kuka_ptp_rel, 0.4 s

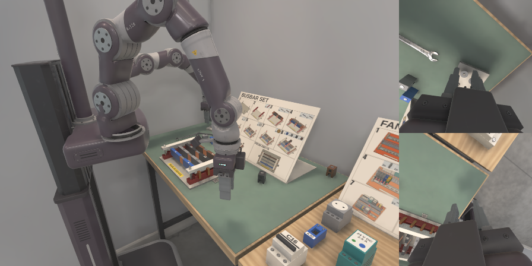R joints 45 15 39 103 0 23 -5, 294 -422 989, 0 0 -100, -64 -77 0, 36. L joints 15 67 5 62 0 46 108, 571 320 919, 0 0 -100, 84 54 0, 29. Torso joints 807. Base. Camera 60 -855 1361, 33 87 -38, 93 -37 -6

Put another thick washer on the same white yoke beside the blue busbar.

L: PTP_REL {A1 -1.78, A2 2.17, A3 -0.51, A4 -2.25, A5 -0.74, A6 0.65, A7 1.80}
